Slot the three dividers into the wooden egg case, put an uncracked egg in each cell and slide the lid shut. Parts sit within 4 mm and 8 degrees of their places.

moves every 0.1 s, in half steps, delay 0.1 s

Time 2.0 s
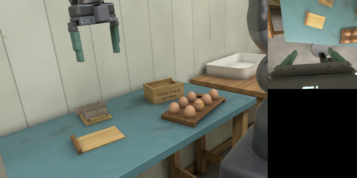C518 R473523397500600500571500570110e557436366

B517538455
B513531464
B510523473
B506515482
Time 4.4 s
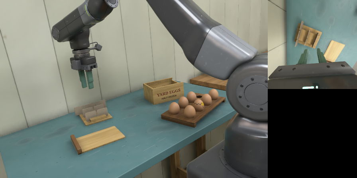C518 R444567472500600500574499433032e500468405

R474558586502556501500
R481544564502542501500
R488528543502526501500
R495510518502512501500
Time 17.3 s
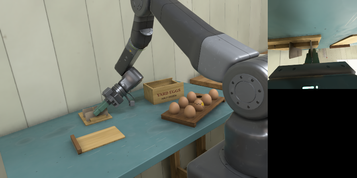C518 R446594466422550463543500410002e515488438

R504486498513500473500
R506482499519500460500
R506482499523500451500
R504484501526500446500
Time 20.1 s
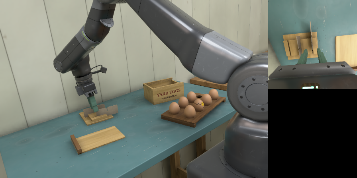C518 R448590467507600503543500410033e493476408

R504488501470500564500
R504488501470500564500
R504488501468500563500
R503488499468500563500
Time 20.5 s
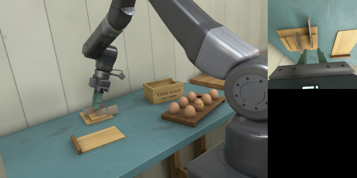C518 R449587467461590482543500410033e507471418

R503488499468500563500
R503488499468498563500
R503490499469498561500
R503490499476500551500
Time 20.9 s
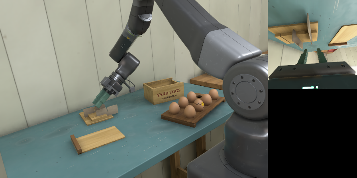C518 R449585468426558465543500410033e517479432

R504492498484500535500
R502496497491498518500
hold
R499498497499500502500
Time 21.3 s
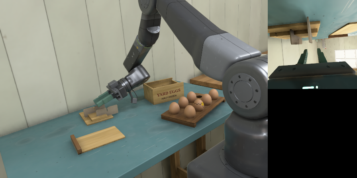C518 R450584468414532460543500410033e521488441

R501498496
hold
hold
hold
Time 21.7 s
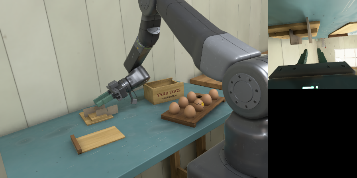C518 R450583468414531459543500410033e521488441

hold
hold
hold
hold
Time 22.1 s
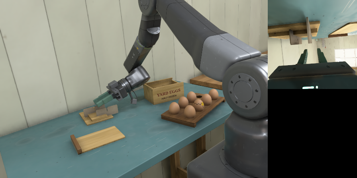C518 R450583468414531459543500410033e521488441

hold
hold
hold
hold
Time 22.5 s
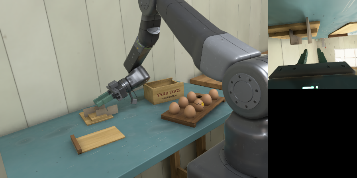C518 R450584468414531459543500410033e521488441

hold
hold
hold
hold
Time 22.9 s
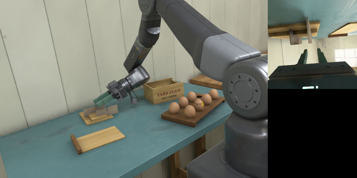C518 R450584468414531459543500410033e521488441

hold
hold
R509512501503500495500
R517524507506498487500
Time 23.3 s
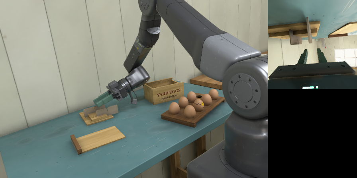C518 R450584468414531459543500410033e521488441

R527536510509498482500
R530542513512500479500
R527538510510500481500
R519526508507500486500
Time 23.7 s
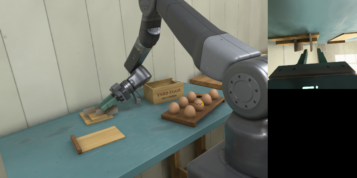C518 R455591470419543461543500410033e521488441

R511514502504500491500
R506504499502500497500
R501498498
R499498497500500500466
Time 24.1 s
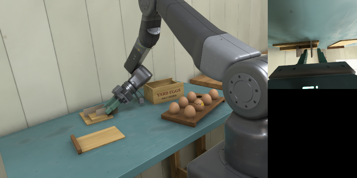C518 R457595471422550462544500410033e521488441

R499498497
hold
hold
hold
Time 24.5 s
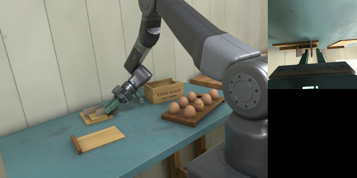C518 R457595471422550462544500410015e521488441

hold
hold
hold
R499492497506500487500
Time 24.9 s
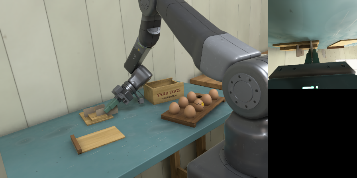C518 R457595471422550462544500410002e521488441

R498484496513500473500
R494480494521500461500
R493480493525500452500
R490480493526500446500
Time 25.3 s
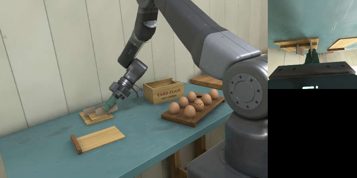C518 R457592471432566467544500410002e518481434

R490484493526500446500
R490488493528500447500
R489492495528500447500
R487494494529500445500
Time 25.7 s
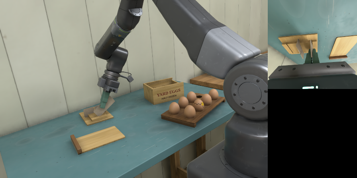C518 R455589470464591482544499410002e509472420

R486496493529500445500
R487500491528500447500
R488504492526500446500
R490508493526500446500
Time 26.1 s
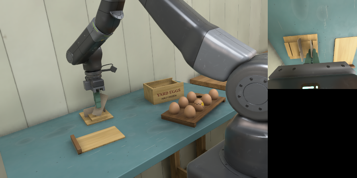C518 R452588469502600501544500410002e496474410

R490512493527500448500
R494512494523500458500
R496510495515500469500
R501504498508500484500
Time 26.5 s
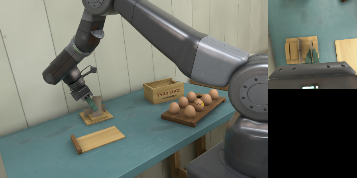C518 R449591467538590519544500410002e483486405

hold
hold
hold
hold
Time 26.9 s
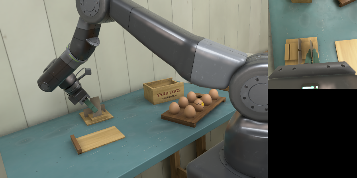C518 R449591467545587522544500410002e480489404

R501498498500500500500
R503498499500500500535
hold
hold
hold
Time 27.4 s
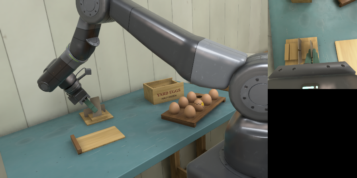C518 R449591467545587522544500410002e480489404

hold
hold
R503498499497500508500
R503496499491500518500
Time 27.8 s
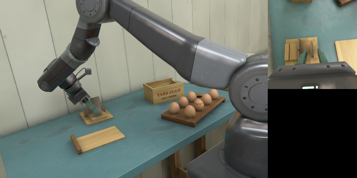C518 R449591467545587522544500410037e480489404

R504492501482500534500
R504490501474500550500
R506488502470500559500
R504488501469500561500
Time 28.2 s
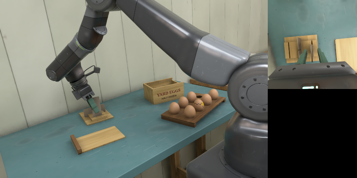C518 R449591467523597511544500410037e488481406

R504488501468500563500
R504486501468500563500
R504486501468502563500
R503488499468500563500
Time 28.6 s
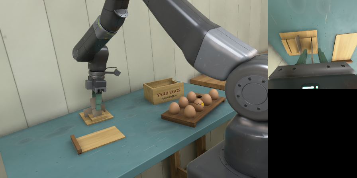C518 R450588468478597489544500410037e503472414

R503488499468500563500
R503488499468500563500
R503488499468500563500
R503490499468498563500
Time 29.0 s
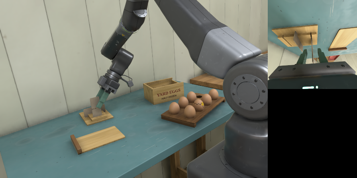C518 R450586468438572470543500410037e514475427

R503490499472498556500
R504492498480500542500
R502494497487500527500
hold
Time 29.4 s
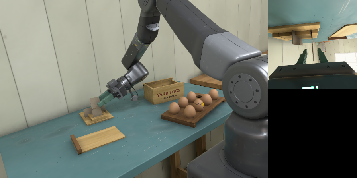C518 R451584469416537460543500410037e521486439

hold
hold
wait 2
R502498497500500500463
hold
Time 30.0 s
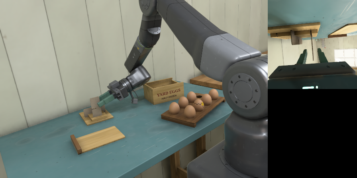C518 R451584468414531459543500410037e521488441

hold
hold
hold
hold
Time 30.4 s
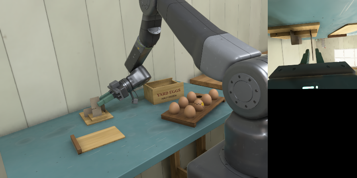C518 R451584468414531459543500410010e521488441

R499496497
R499480497
R501460498500498500500
R506438502504496498500
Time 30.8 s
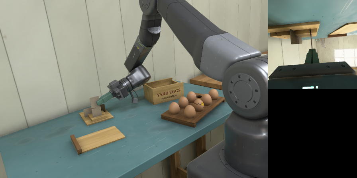C518 R451582468414531459543500410001e522487441

R517428507511494495500
R542438516525482491500
R567460530539472485500
R578476538545466482500
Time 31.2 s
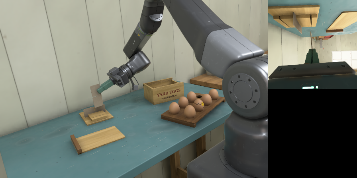C518 R455569470418538456549507413001e525477435

R584482539549464480500
R587488539552462479500
R589490540552462479500
R589496542550464478500
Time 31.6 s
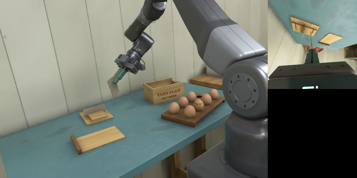C518 R473565479437564456572525435001e530470431

R593502545550464478500
R595508549552462479500
R598512551552462479500
R601516555552462479500
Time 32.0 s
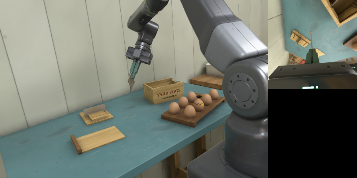C518 R493565488459586471589531467001e533465427

R602522556552462479500
R602524556553462478500
R602524556552464477500
R597522552549466480500
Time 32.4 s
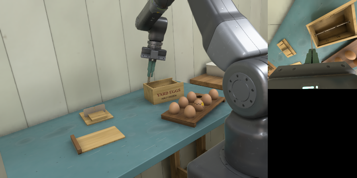C518 R515569501478597497597522504001e538461425

R591520548545468482500
R569516536536474485500
R544510524524484489500
R519506510513492494500
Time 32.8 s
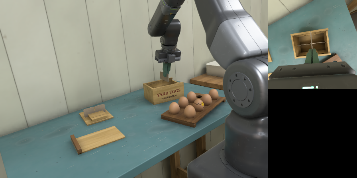C518 R533573511488596524595504530001e543459424

hold
hold
hold
hold
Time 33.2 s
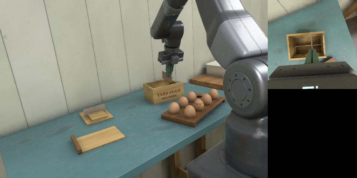C518 R536574512489595529594500534001e544459424

R501516496
R502534494
R501546496
R501550496
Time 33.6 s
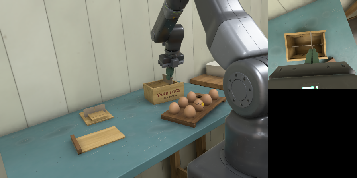C518 R536579512489595529594500534001e544460425

R499546497
R499540497
R499536497
R499534497
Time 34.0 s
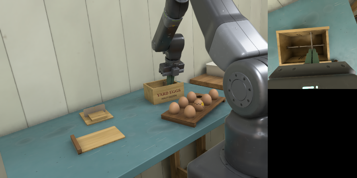C518 R536589512489595529594500534001e542465430

R501530498
R501526498500500500517
R499514497
hold
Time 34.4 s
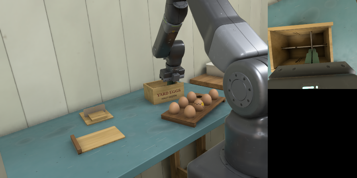C518 R536595512489595529594500534001e541469434

hold
hold
R501500498
hold
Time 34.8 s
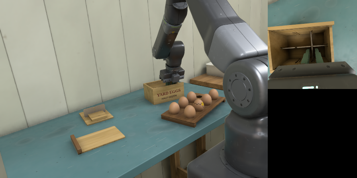C518 R536596512489595529594500534018e541469434

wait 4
R498496496
hold
hold
hold
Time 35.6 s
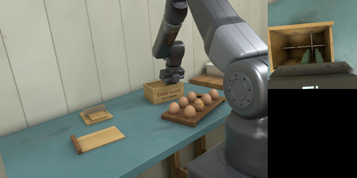C518 R536595512489595529594500534018e541469434

R501480498
R499458497
R499426497
R493408496499504502500
